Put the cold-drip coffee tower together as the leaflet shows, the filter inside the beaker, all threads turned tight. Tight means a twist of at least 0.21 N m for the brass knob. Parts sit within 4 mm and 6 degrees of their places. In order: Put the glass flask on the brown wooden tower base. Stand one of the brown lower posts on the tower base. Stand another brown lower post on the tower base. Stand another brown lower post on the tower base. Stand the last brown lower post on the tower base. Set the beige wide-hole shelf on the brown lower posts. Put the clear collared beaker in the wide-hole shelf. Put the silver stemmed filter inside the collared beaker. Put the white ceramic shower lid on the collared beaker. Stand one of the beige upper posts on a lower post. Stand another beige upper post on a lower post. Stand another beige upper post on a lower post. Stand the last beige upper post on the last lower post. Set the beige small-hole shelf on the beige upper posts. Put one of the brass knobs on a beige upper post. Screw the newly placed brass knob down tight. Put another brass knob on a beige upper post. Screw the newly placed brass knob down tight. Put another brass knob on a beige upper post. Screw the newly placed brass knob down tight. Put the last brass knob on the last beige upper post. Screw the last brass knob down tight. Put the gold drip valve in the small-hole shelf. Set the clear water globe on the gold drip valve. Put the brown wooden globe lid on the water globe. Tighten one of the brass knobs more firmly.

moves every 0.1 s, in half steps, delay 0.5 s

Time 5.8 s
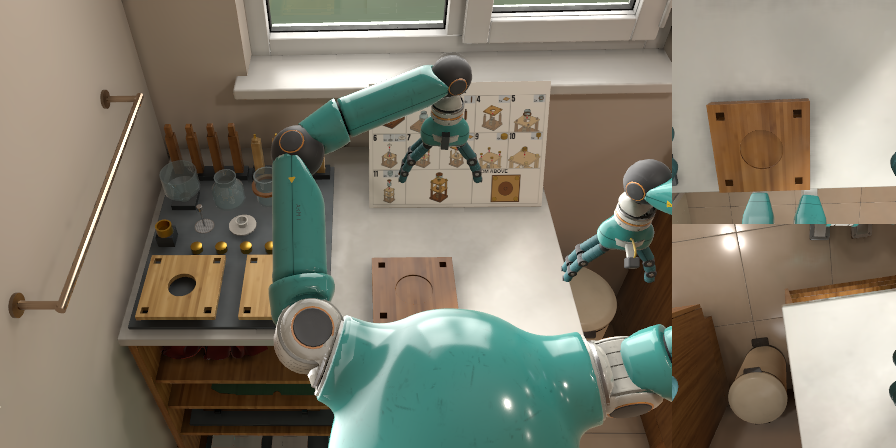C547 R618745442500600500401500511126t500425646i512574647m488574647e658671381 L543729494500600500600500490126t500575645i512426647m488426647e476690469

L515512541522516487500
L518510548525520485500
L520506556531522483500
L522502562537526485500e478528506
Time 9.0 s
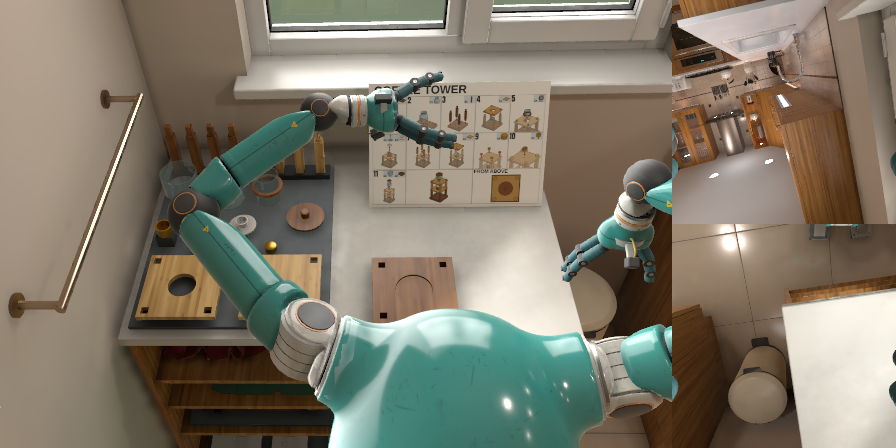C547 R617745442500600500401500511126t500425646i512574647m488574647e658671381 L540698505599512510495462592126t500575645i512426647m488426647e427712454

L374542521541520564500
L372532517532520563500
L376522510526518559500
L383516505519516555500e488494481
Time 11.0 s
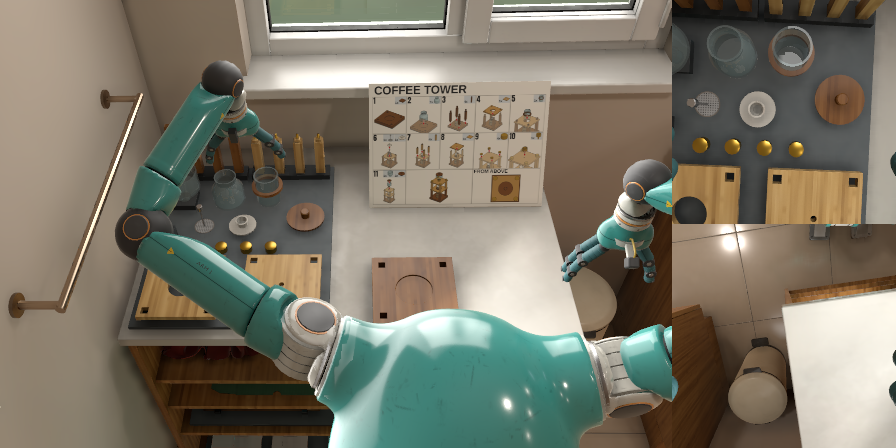C547 R617745442500600500401500511126t500425646i512574647m488574647e658671381 L443726510500596528600500499126t500575645i512426647m488426647e413701433

R476490502514466508500 L452574567t500494500i500511500m500511500
R474492501514466508500 L454568570t500494500i500511500m500511500
R474492501514466508500 L458560571501500503500t500494500i500509500m500509500
R476492502513466510500 L471550557500498504500t500493500i500504500m500504500
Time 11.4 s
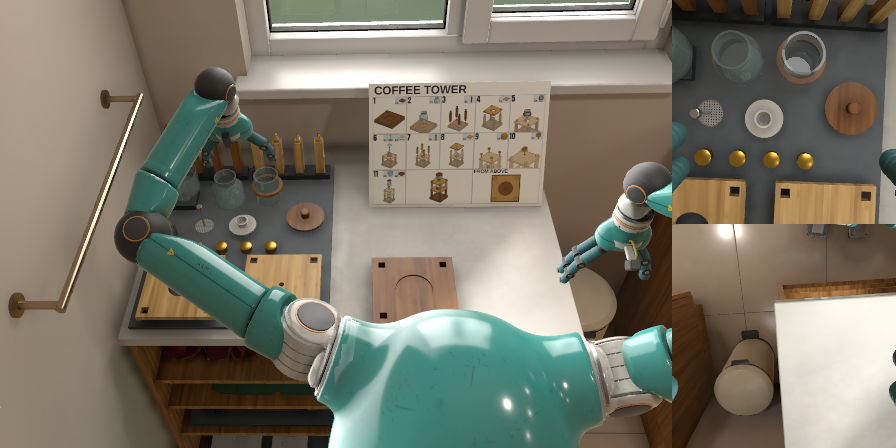C547 R615744442497600504400497500126t500425646i512574647m488574647e660674380 L437733515502596528600499499113t500566646i512436647m488436647e412703433

R476492502513466510500 L485536538500498504500t500492500i500503500m500503500
R474492501514464508500e535572532 L493518519t500501500i500502500m500502500
R475492499514466508500e530574536 L497506505t500490500i500513499m500512499
R477492500514468508500 Lt500497500i500501500m500501500
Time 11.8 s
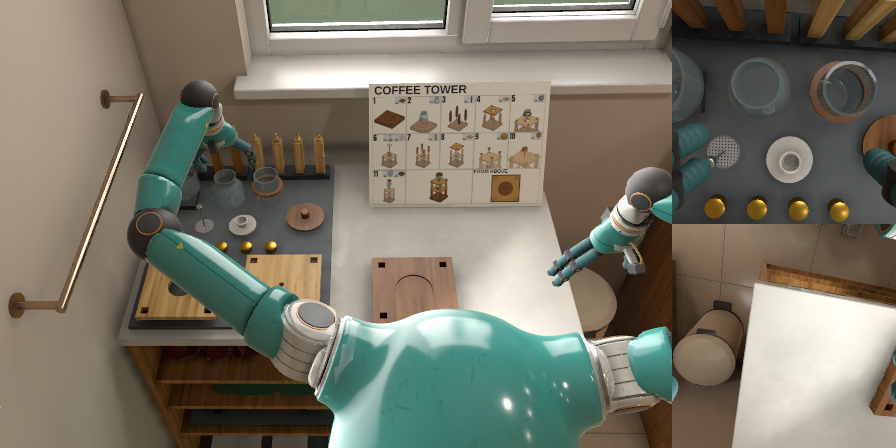C547 R609742443489599513404492474126t500425646i512574647m488574647e666681380 L426749529503596528600498499092t500557646i512448647m488448647e415709440

R473490503516466509500 Lt500495500i500502500m500503500
R474492501514466508500 Lt500501499i500495500m500495500
R476492502514464508500
R475492504514466508500
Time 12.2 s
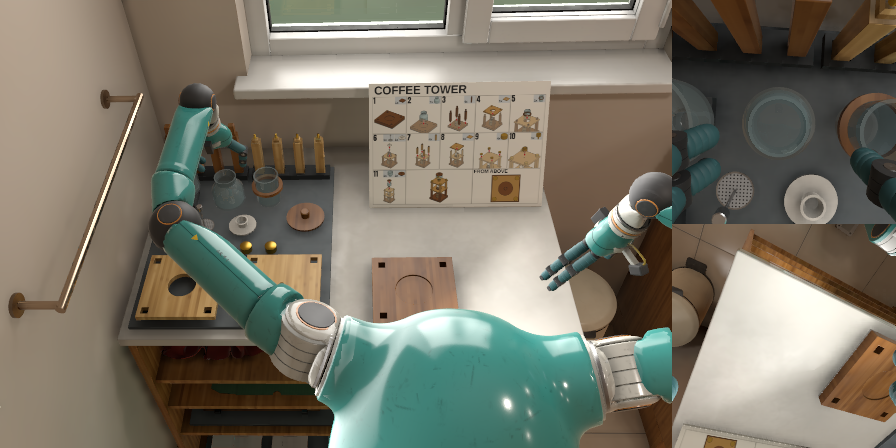C547 R603740443478596519415490449126t500425646i512574647m488574647e673694384 L421757537500596527600500500080t500550646i512453647m488453647e421714448

R473492503513466510500
R474490501513466510500
R477492503514468508500
R482494503510476506500
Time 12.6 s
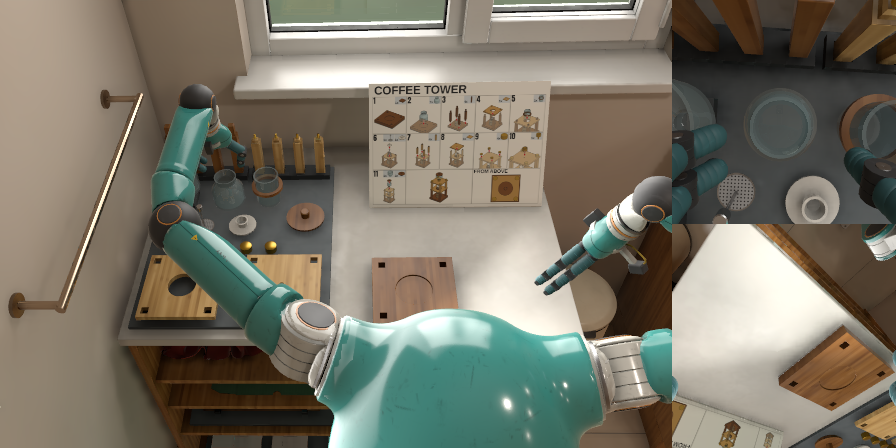C547 R597738443466592522431492428126t500425646i512574647m488574647e676705390 L421757537500596528600500500071t500546646i512457647m488457647e420714448

R487496502507484504500
R493496500505492503500
hold
R500500500500500500500
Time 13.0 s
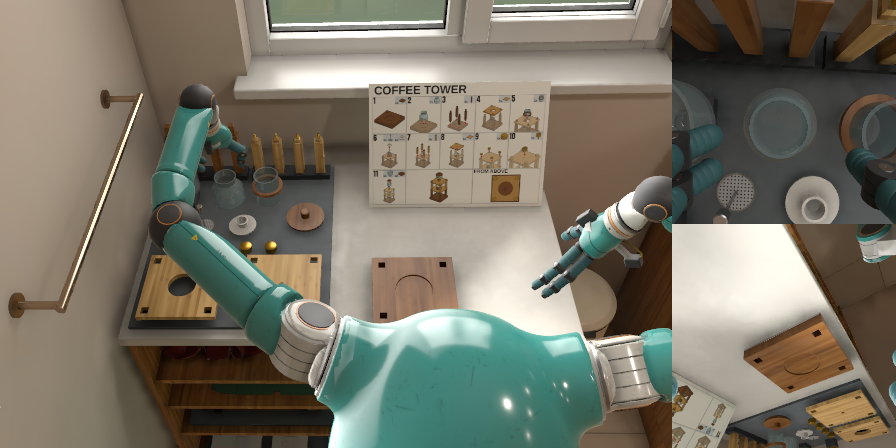C547 R591736444455587520453496412126t500425646i512574647m488574647e677711394 L421757537500596528600500500075t500547645i512455647m488455647e420714448

hold
hold
L498520503
L498542508t500495500i500504500m500504500
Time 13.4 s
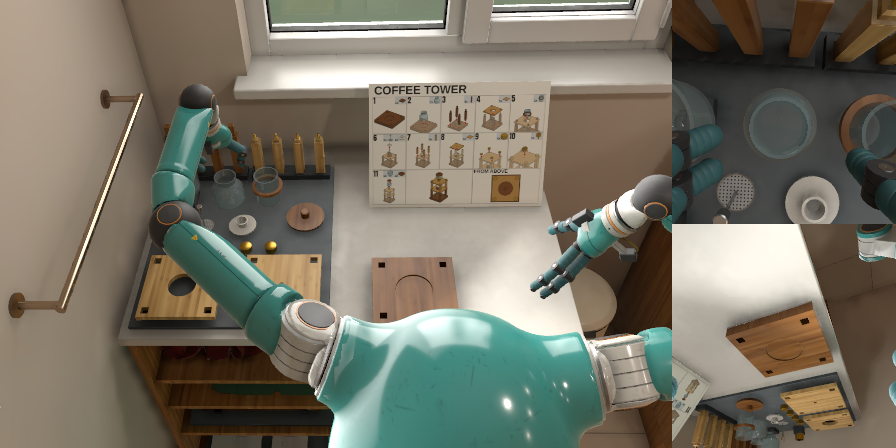C547 R588735444449584519465500406126t500425646i512574647m488574647e677714397 L421757537500596528600500500075t500547645i512455647m488455646e420714448

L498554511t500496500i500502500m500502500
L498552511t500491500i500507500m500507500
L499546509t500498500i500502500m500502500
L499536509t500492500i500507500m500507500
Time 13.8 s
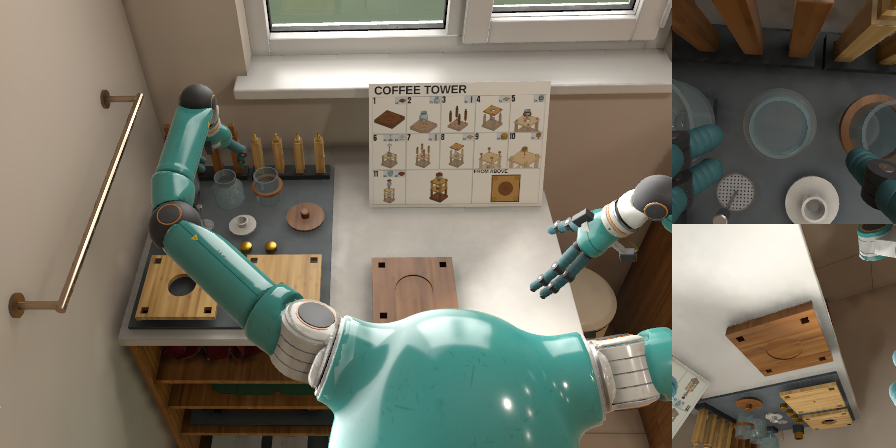C547 R588735444449584519465500406126t500425646i512574647m488574647e677714397 L421757537500596528600500500075t500547645i512455647m488455646e420714448

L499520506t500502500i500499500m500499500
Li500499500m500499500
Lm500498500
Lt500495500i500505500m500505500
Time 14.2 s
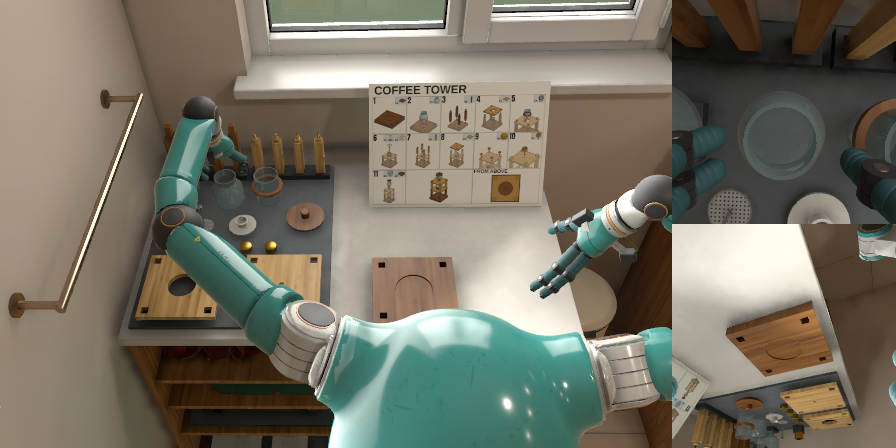C547 R588735444449584519465500406126t500425646i512574647m488574647e677714397 L421767539500596528600500500067t500542645i512458647m488457647e421718449

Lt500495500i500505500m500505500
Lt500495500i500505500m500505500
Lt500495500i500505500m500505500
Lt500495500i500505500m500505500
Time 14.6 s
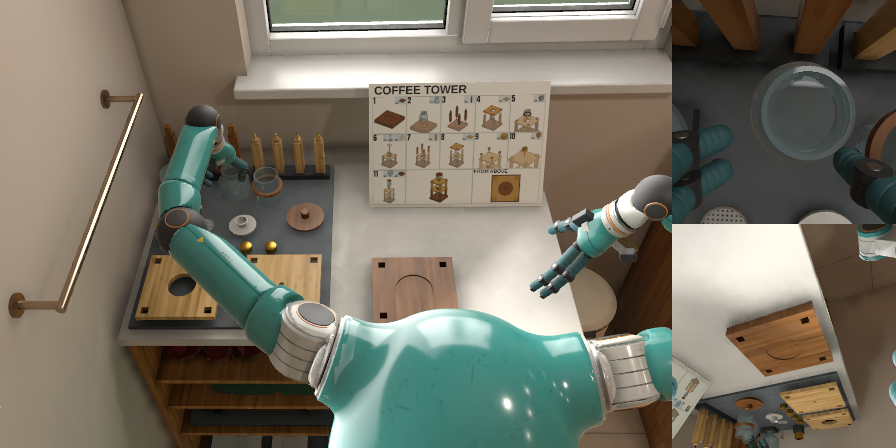C547 R588735444449584519465500406126t500425646i512574647m488574647e677714397 L421772541500596528600500500063t500540645i512460647m488460647e422720450

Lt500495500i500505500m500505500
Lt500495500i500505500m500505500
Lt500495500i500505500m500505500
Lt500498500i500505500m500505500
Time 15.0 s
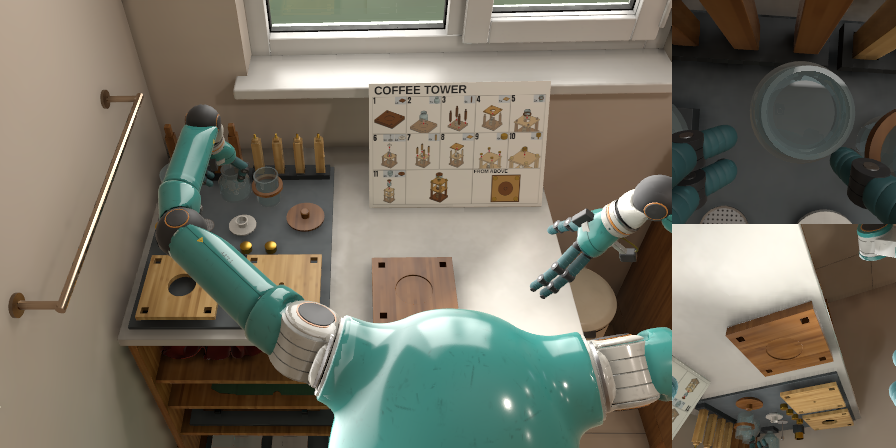C547 R588735444449584519465500406126t500425646i512574647m488574647e677714397 L421772541500596528600500500055t500537645i512464647m488464647e422720450

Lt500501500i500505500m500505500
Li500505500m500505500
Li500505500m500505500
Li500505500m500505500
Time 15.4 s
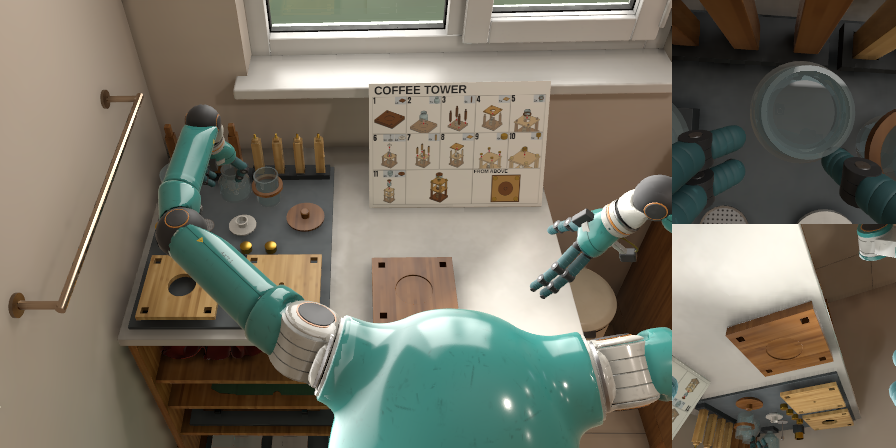C547 R588735444449584519465500406126t500425646i512574647m488574647e677714397 L421772541500596528600500500045t500531645i512469647m488469647e422720450

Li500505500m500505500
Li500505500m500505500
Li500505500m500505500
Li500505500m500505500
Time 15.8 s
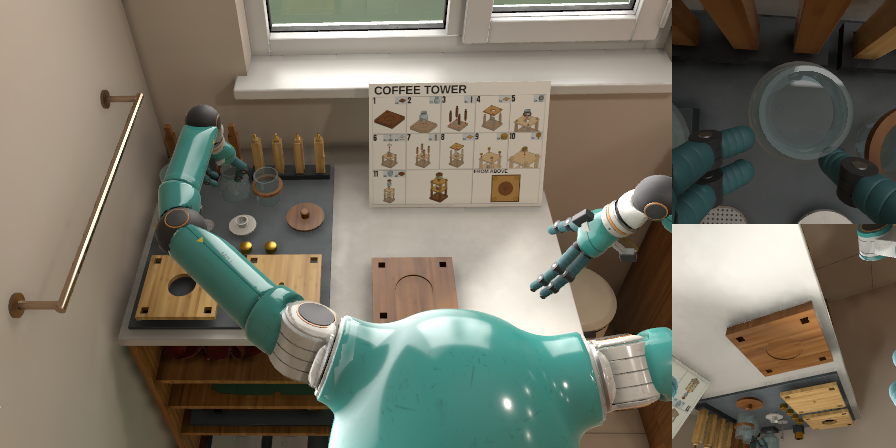C547 R588735444449584519465500406126t500425646i512574647m488574647e677714397 L421772541500596528600500500038t500530645i512475647m488475647e422720450

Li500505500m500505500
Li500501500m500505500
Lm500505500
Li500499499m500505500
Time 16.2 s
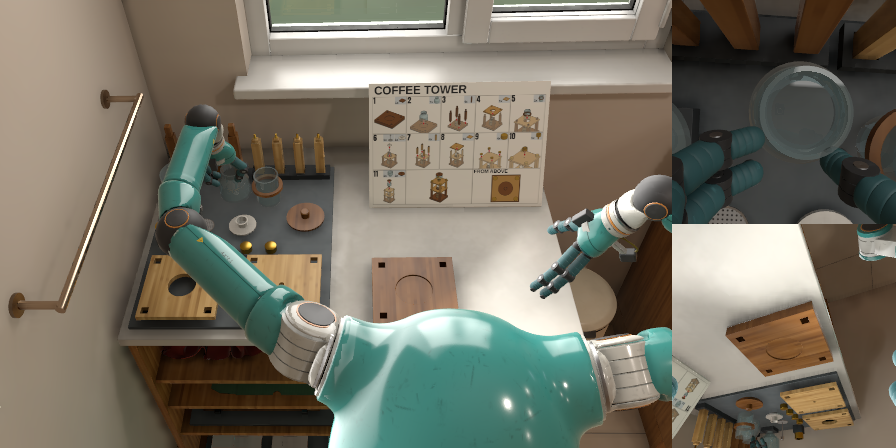C547 R588735444449584519465500406126t500425646i512574647m488574647e677714397 L421772541500596528600500500033t500531645i512481647m488481647e422720450

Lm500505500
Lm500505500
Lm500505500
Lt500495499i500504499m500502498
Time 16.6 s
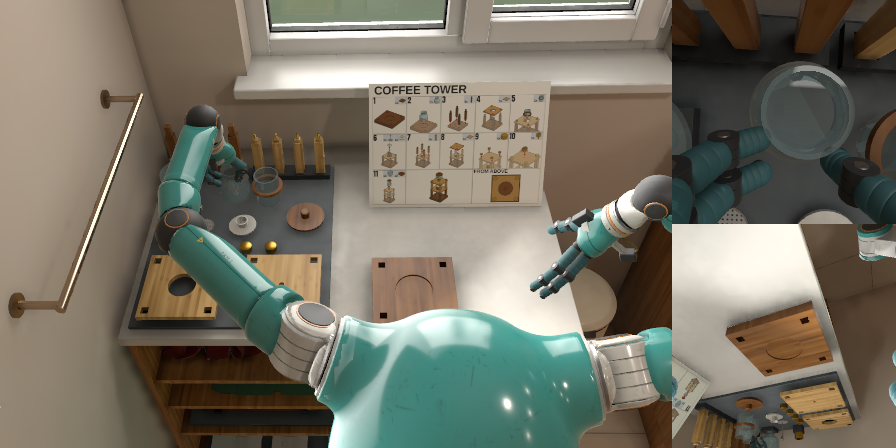C547 R588735444449584519465500406126t500425646i512574647m488574647e677714397 L421772541500596528600500500029t500531645i512484647m488486647e422720450

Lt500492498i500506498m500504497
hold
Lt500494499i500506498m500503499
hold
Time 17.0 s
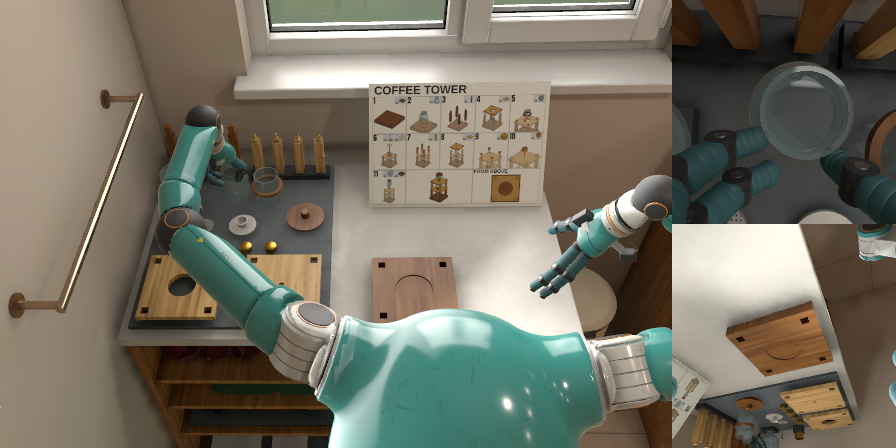C547 R588735444449584519465500406126t500425646i512574647m488574647e677714397 L421772541500596528600500500027t500531645i512483647m488492647e422720450

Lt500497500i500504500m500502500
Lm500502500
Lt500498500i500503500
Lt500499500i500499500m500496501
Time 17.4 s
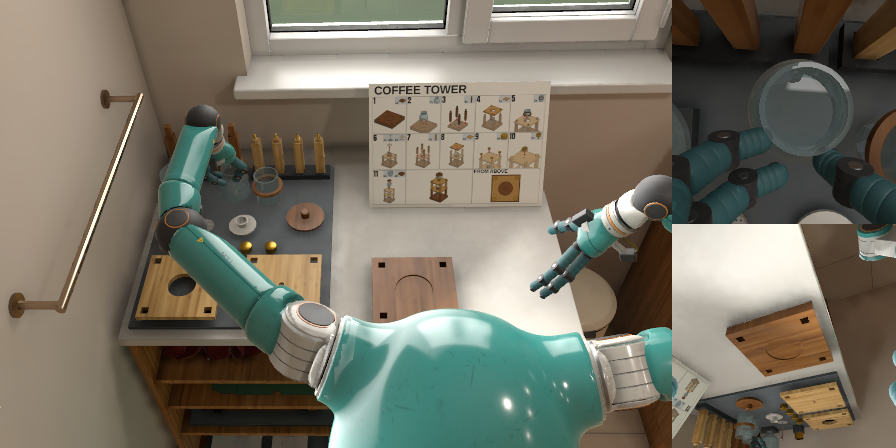C547 R588735444449584519465500406126t500425646i512574647m488574647e677714397 L421772541500596528600500500017t500525644i512486645m488496644e422720450

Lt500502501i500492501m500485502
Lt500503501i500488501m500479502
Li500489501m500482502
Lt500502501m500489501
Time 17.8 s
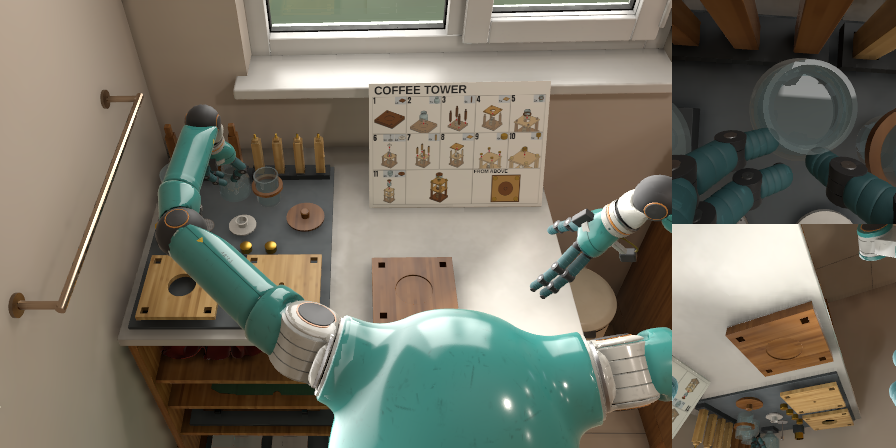C547 R588735444449584519465500406126t500425646i512574647m488574647e677714397 L421772541500596528600500500010t500522644i512489645m488499644e422720450

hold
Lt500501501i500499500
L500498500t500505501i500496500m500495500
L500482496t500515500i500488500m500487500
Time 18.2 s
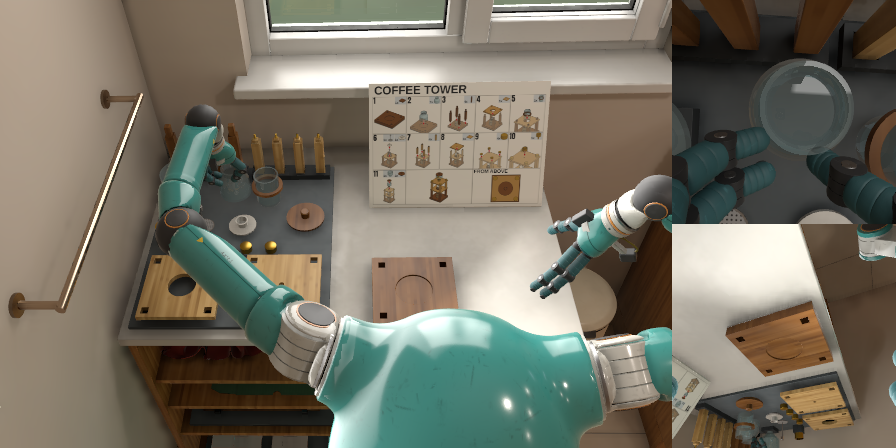C547 R588735444449584519465500406126t500425646i512574647m488574647e677714397 L421772541500596528600500500023t500523645i512481646m488484646e422720450

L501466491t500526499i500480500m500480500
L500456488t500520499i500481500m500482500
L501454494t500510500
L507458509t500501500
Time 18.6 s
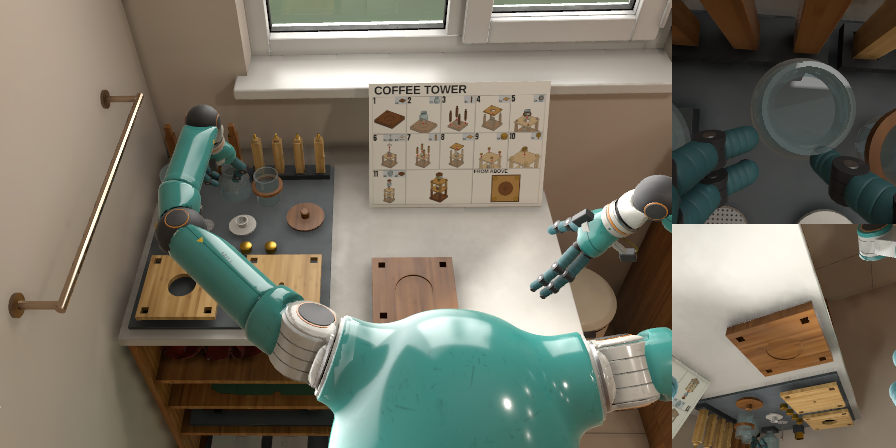C547 R588735444449584519465500406126t500425646i512574647m488574647e677714397 L421772541500596528600500500031t500525646i512477647m488477647e422720450

L514466524
L518476532
L515484530t500499500
L508492518
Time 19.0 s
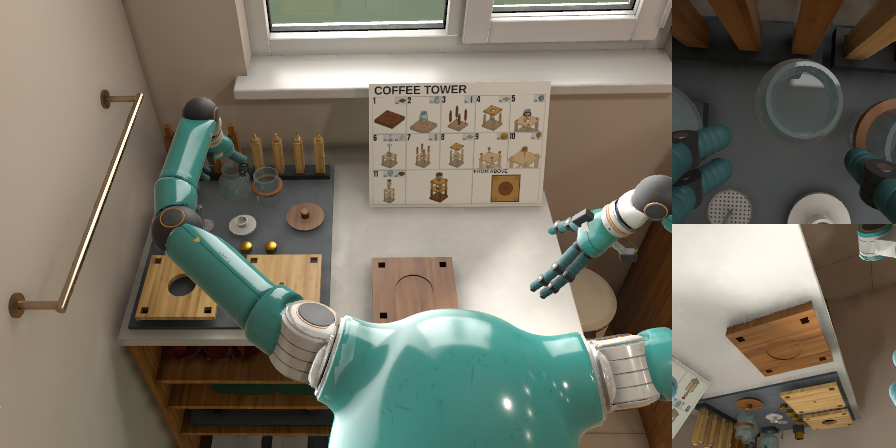C547 R588735444449584519465500406126t500425646i512574647m488574647e677714397 L421765539500596528600500500072t500548645i512458647m488458647e421717448

hold
hold
L500500500
L500504500
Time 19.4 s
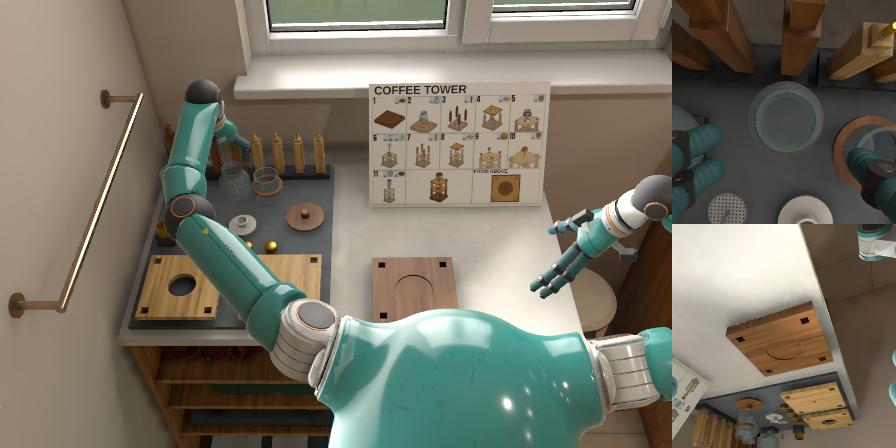C547 R588735444449584519465500406126t500425646i512574647m488574647e677714397 L424758544500596528600500500075t500547646i512454647m488455647e426715453

L499520502
L500540504t500496500i500504500m500504500
L500550507i500505500
L499550509t500500499i500500499m500500499
L499546509t500495500i500503500m500503500
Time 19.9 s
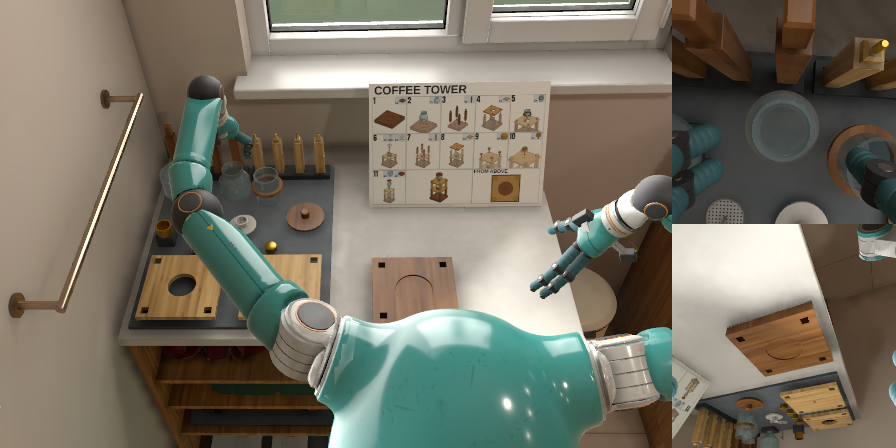C547 R588735444449584519465500406126t500425646i512574647m488574647e677714397 L424757545500596528600500500075t500547646i512454647m488455647e429715456

L502538508t500498500i500501500m500501500
L501520505t500494500i500505500m500505500
L499506502t500501500i500501500m500501500
Lt500501500
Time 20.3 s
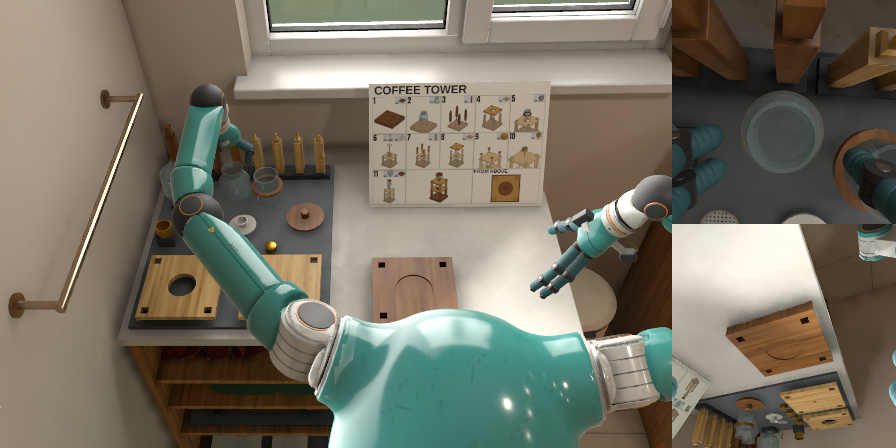C547 R588735444449584519465500406126t500425646i512574647m488574647e677714397 L424765546500596528600500500070t500544646i512457647m488457647e429718456

Lt500496500i500504500m500504500
Li500505500m500505500
Lm500505500
Lt500495500i500505500m500505500
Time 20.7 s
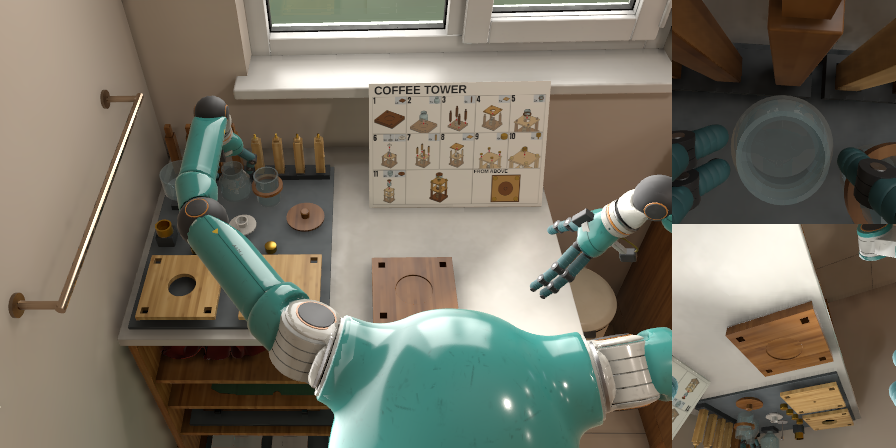C547 R588735444449584519465500406126t500425646i512574647m488574647e677714397 L424772548500596528600500500065t500541645i512459647m488459647e430721457

Lt500495500i500505500m500505500
Lt500495500i500505500m500505500
Lt500495500i500505500m500505500
Lt500501500i500505500m500505500
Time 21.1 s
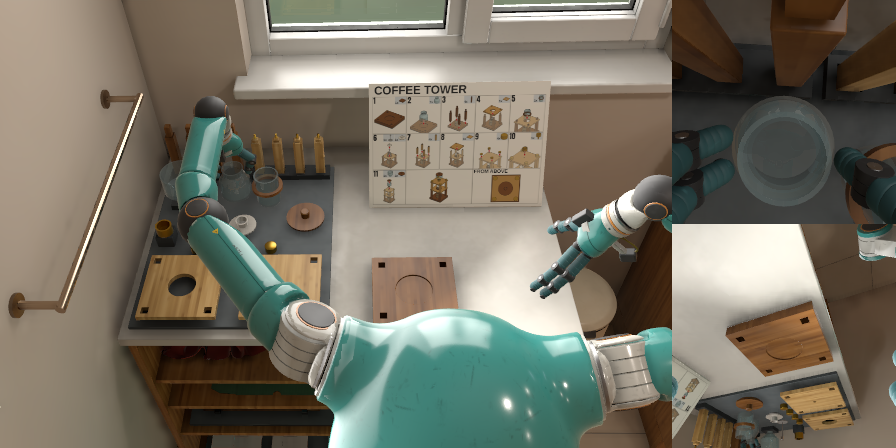C547 R588735444449584519465500406126t500425646i512574647m488574647e677714397 L424772548500596528600500500058t500538645i512462647m488463647e430721457

L500500500t500501500i500501500m500505500
Lt500499500m500501500
Lt500491498i500504499m500503499
Lt500485497i500509498m500508498
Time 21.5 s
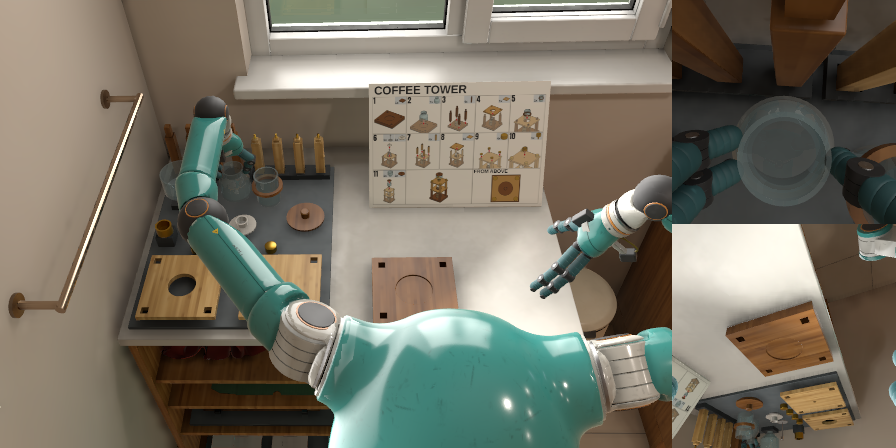C547 R588735444449584519465500406126t500425646i512574647m488574647e677714397 L424772548500596528600500500048t500533645i512468647m488468647e430721457

Lt500481495i500513497m500512497
Lt500483496m500513497
Li500515497m500514497
hold
hold
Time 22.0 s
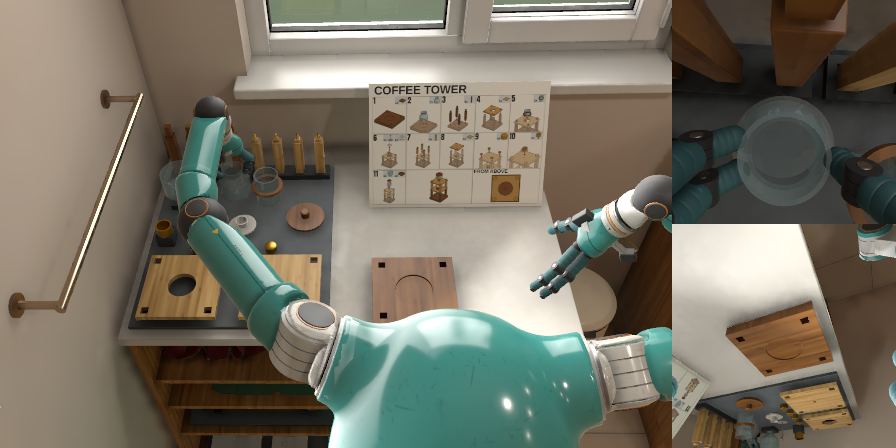C547 R588735444449584519465500406126t500425646i512574647m488574647e677714397 L424772548500596528600500500044t500532645i512470647m488472647e430721457

L500480500
L501456498
L499434490497498501500
L499422481496496502500
L504418461497496505500
L516420442495496504500
L534438427496496502500
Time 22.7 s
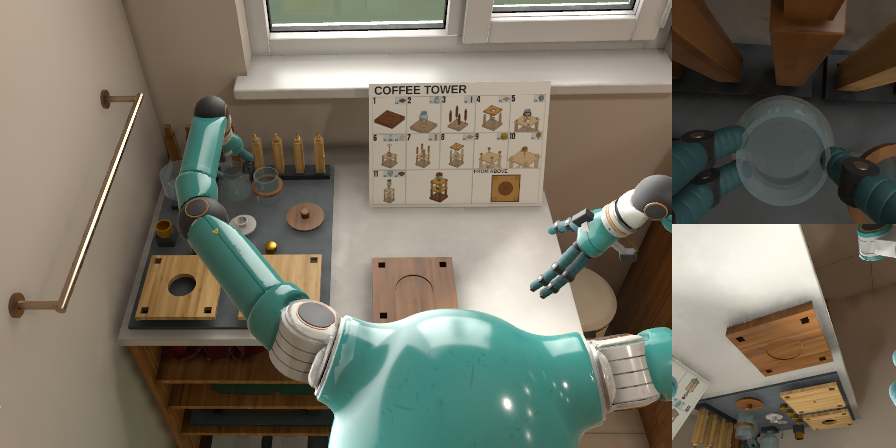C547 R588735444449584519465500406126t500425646i512574647m488574647e677714397 L424771548500596528600500500042t500531645i512470647m488473647e430721458

L555458419497496501500
L568476420496496502500
L579488426
L586498432
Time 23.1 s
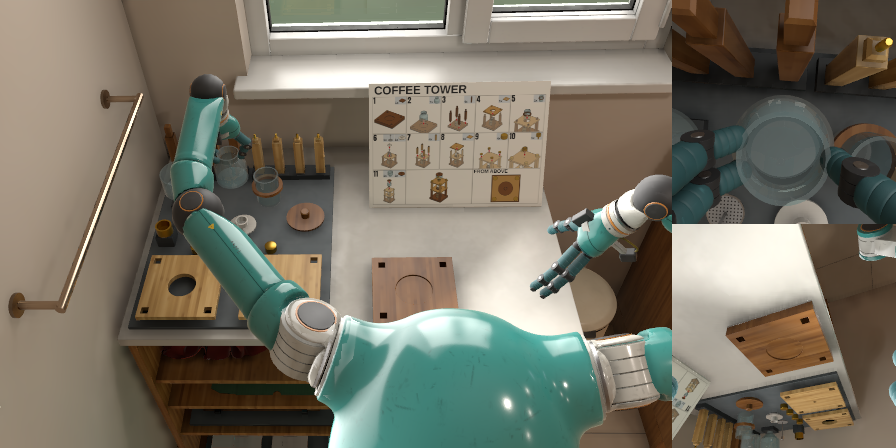C547 R588735444449584519465500406126t500425646i512574647m488574647e677714397 L425755544497597526600502502042t500531645i512470647m488473647e428713455

L591504435498498499500
L594508439e503492502
L595510442498498499500e508496510
L595512445e513500517
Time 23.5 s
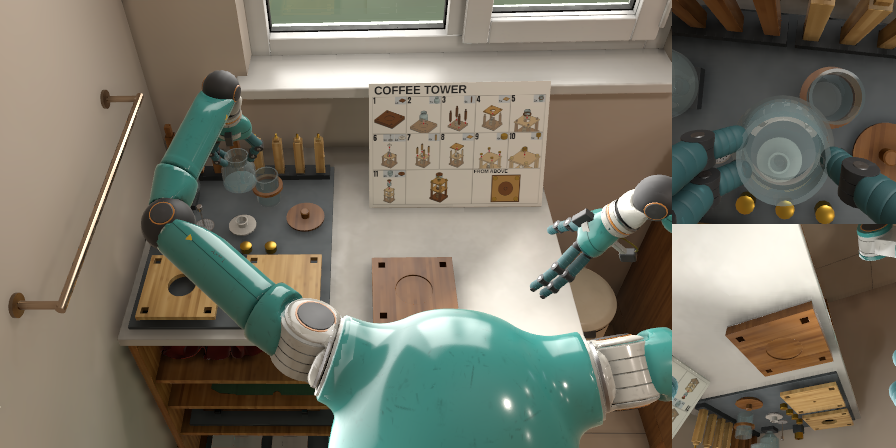C547 R588735444449584519465500406126t500425646i512574647m488574647e677714397 L435745527494597524600505505042t500531645i512470647m488473647e418708444

L594514446498498499500
L594514446
L592516445498498499500
L592516443501498498500
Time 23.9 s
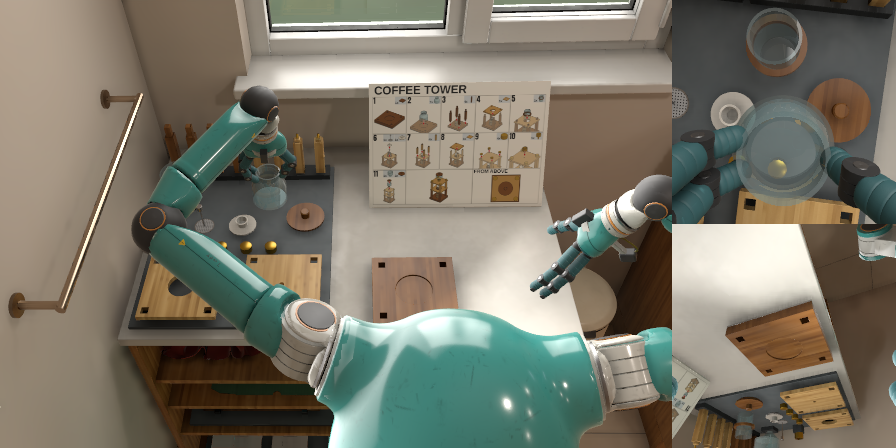C547 R588735444449584519465500406126t500425646i512574647m488574647e677714397 L455745514493597524600505506042t500531645i512470647m488473647e416707441

L590516442501498498500
L587518440501496498500
L586520437501496498500e557502545
L582520435501496498500
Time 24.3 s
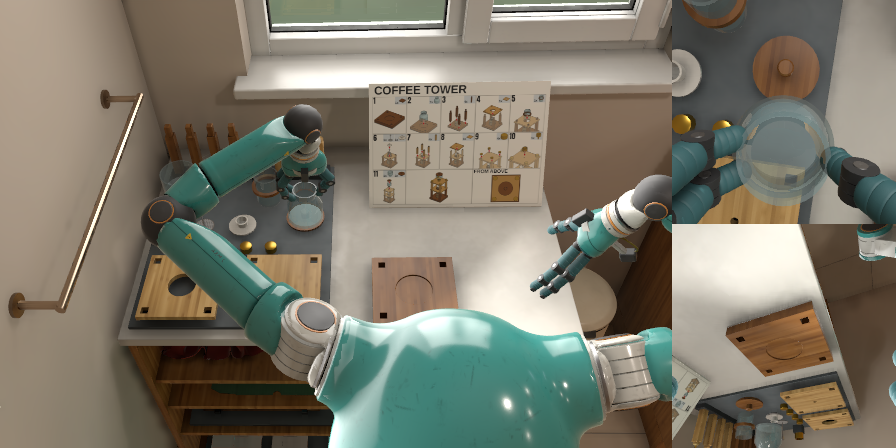C547 R588735444449584519465500406126t500425646i512574647m488574647e677714397 L475748502493597524600505508042t500531645i512470647m488473647e420708446

L582520432501496498500
L580524431502496497500e574486539
L578526430502496497500e583486537
L578528435504496498500e594494537
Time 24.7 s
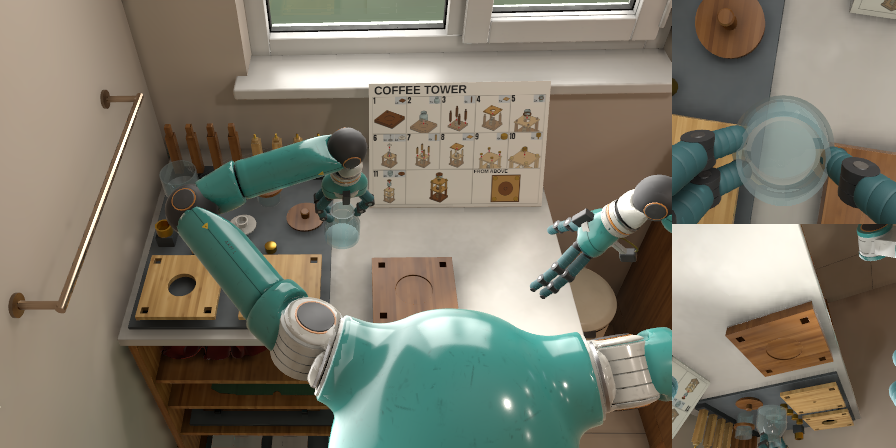C547 R588735444449584519465500406126t500425646i512574647m488574647e677714397 L496752490493597525599504510042t500531645i512470647m488473647e429710456

L574530441e591486530
L560524457501498498500e579486519
L542516472501498498500e556496512
L523510485501498498500e529500506
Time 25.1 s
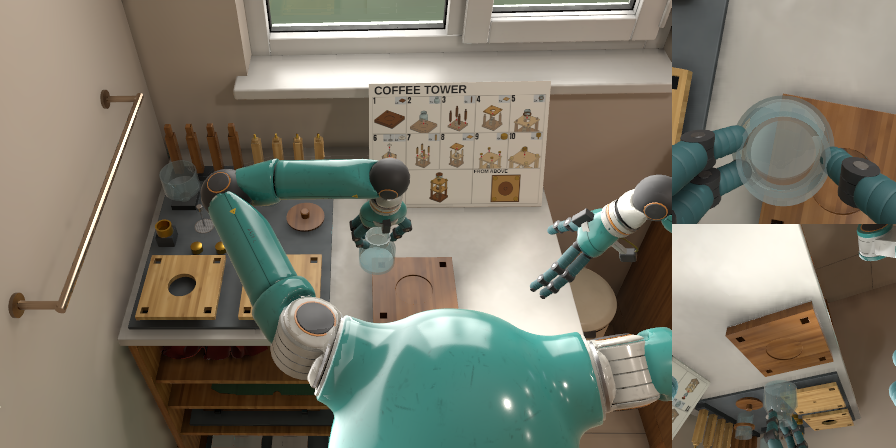C547 R588735444449584519465500406126t500425646i512574647m488574647e677714397 L514757475494596526599503513042t500531645i512470647m488473647e444709465

hold
hold
hold
R500500500 L497502510498500499500
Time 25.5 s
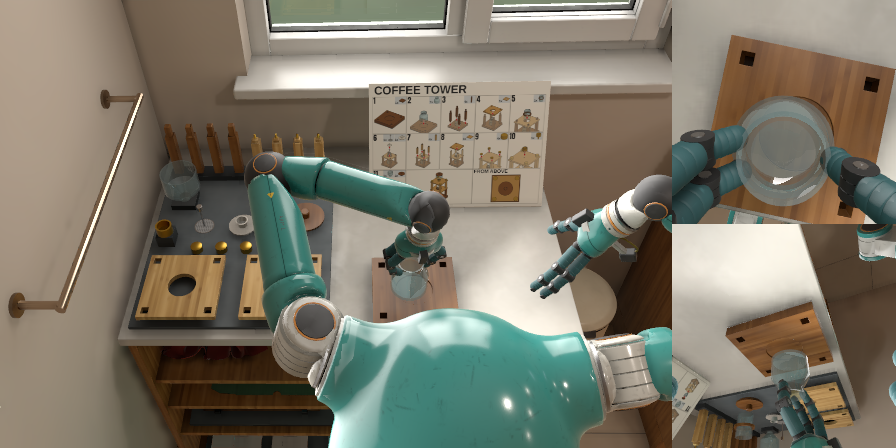C547 R588735444449584519465500406126t500425646i512574647m488574647e677714397 L530763463494596529599502515042t500531645i512470647m488473647e463707472

L493508519497500498500
L494512522
L494510518498500499500
L496504511
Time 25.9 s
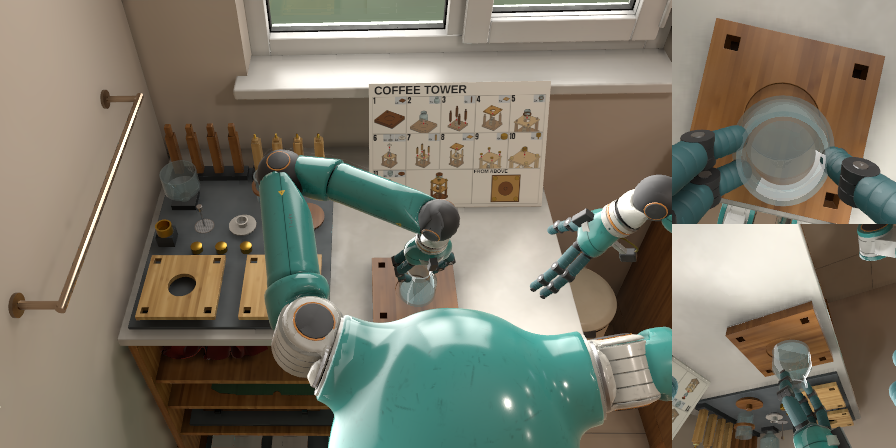C547 R588735444449584519465500406126t500425646i512574647m488574647e677714396 L533765461494596529599501516042t500531645i512470647m488473647e467707473

hold
L500500500
hold
L501502498
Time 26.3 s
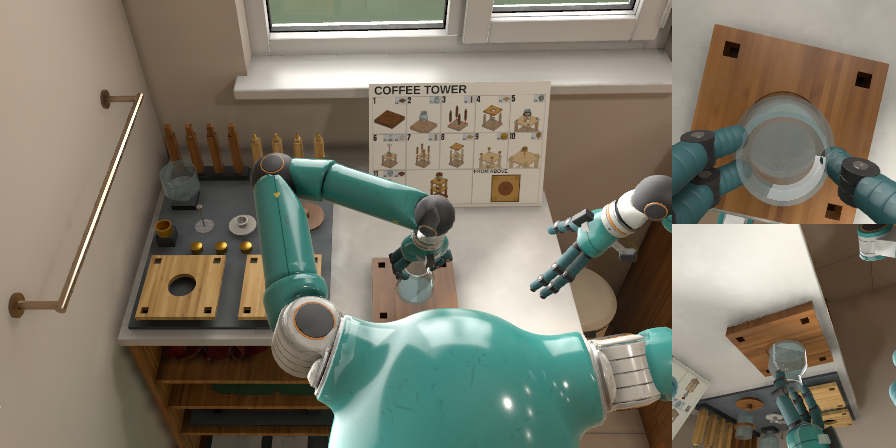C547 R588735444449584519465500406126t500425646i512574647m488574647e677714396 L532766465495596527599500516042t500531645i512470647m488473647e464709472

L503508499
L504514498
L503510499
hold
hold
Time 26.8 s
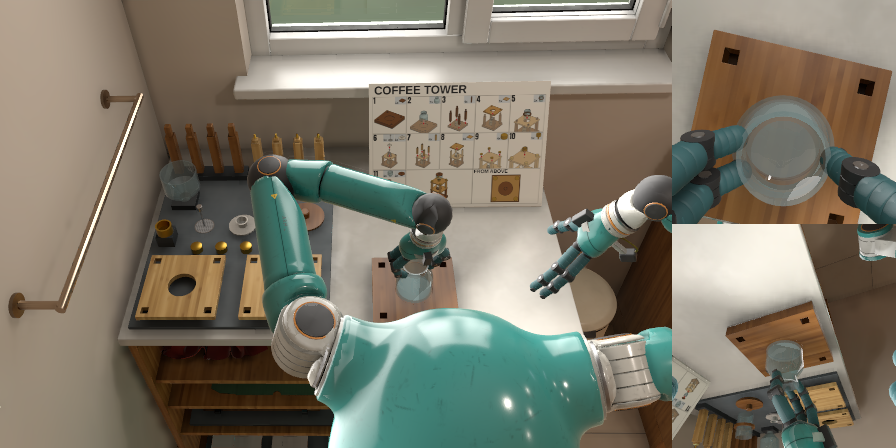C547 R588735444449584519465500406126t500425646i512574647m488574647e677714396 L531767466495596527599500516042t500531645i512470647m488473647e463709472

Lt500491498i500507498m500507498
Lt500501500i500501500m500501500
L502500501t500502500i500499500m500499500
Lt500503500i500498500m500497500
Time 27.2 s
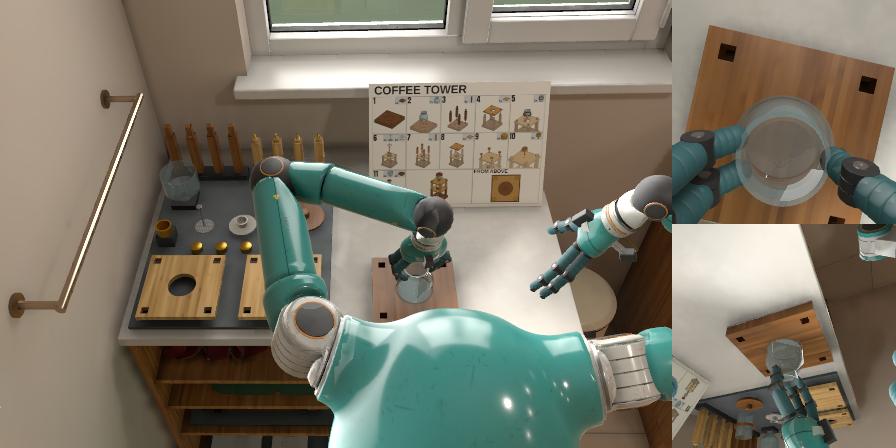C547 R588735444449584519465500406126t500425646i512574647m488574647e677714396 L531769466495596527599500516042t500531645i512470647m488473647e463711473

Lt500503500i500496500m500496500
L500500500t500507500i500492500m500490500
Lt500507500i500492500m500490500
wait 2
L500480496i500499500m500499500
L495460492500502500500
